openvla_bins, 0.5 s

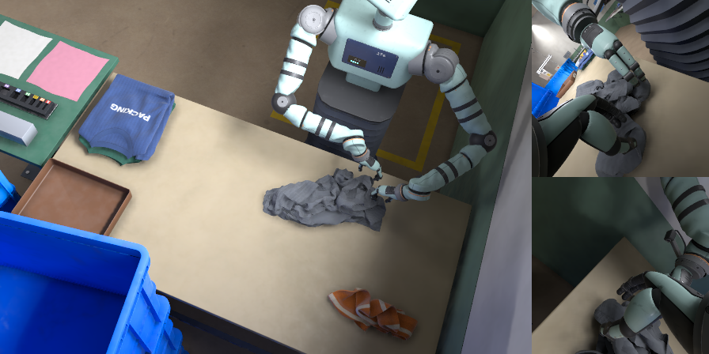R 396 -16 2083, -5 47 88, 87 45 -19, 52, tips 12 7 104, 17 72 105, 3 72 105. L 440 83 2047, -5 47 88, 94 33 -12, 28, tips 13 -19 105, 18 -60 105, 3 -60 105. Base. Camera 2671, 5 -47 -88

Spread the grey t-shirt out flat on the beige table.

128 133 137 128 127 126 166 128 128 128 128 128 128 128 128 128 127 132 136 128 129 130 90 128 128 128 128 128 128 128 128 128 128 128 128
